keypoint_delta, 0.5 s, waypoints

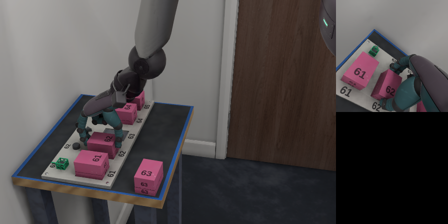R -161 540 740, 0 100 0, -97 0 23, 58, tips 15 9 125, 24 82 126, 6 82 126, -10 40 65, -22 39 58. Base. Camera 572, -1 53 85, 100 1 0

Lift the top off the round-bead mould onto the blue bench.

R500500500483500504516500496t501512499i500493499m500493498r500500494l501501495
